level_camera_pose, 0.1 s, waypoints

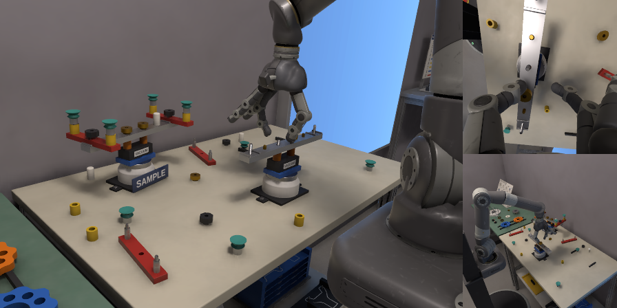R 132 267 918, 0 100 0, -79 0 62, 45, tips 0 -37 176, 30 123 158, 0 31 178, -30 122 160. Base. Camera 428, 2 34 94, 100 -6 0
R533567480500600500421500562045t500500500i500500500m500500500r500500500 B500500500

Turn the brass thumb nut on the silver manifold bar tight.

R532567481499600500421500562029t500506499i500502498r500504496 B501500500
